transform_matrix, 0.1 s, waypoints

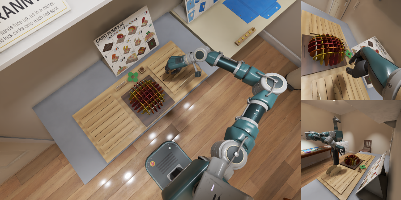R 511 -335 219, 9 12 -99, 64 75 15, 5, tips 15 33 124, 16 62 126, 7 44 74, -10 40 66, -22 39 60. Base. Camera 274 37 1082, 20 -19 -96, -65 -76 1
matrix: -0.764 0.638 0.095 0.511 0.645 0.754 0.122 -0.335 0.007 0.155 -0.988 0.219; gripper: 0.005; thumb: 0.015 0.033 0.124; index: 0.016 0.062 0.126; middle: 0.007 0.044 0.074; ring: -0.010 0.040 0.066; little: -0.022 0.039 0.060
base: 0.000 0.000 0.000

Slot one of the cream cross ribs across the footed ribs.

matrix: -0.648 0.757 0.086 0.514 0.762 0.643 0.082 -0.354 0.007 0.119 -0.993 0.217; gripper: 0.004; index: 0.015 0.062 0.126; middle: 0.007 0.043 0.073; ring: -0.010 0.041 0.066
